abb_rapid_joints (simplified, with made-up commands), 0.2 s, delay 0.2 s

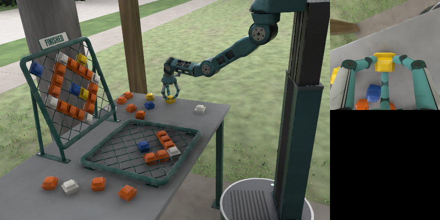R joints 30 47 46 -27 -63 -136, 569 -339 44, 0 0 -100, -36 93 0, 44, tips 0 -30 152, 26 15 153, -27 15 152. Torso joints 645. Base. Camera 335 1429 803, 14 -89 -43, -99 -12 -7
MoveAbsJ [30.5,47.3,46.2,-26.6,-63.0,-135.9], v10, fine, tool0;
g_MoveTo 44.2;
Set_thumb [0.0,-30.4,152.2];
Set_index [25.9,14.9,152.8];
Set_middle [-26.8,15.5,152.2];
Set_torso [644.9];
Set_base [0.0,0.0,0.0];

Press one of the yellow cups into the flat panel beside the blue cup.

MoveAbsJ [30.5,47.5,44.9,-26.9,-61.9,-135.3], v30, fine, tool0;
g_MoveTo 23.5;
Set_thumb [0.0,-20.0,149.0];
Set_index [12.1,7.2,147.2];
Set_middle [-14.6,8.1,148.2];
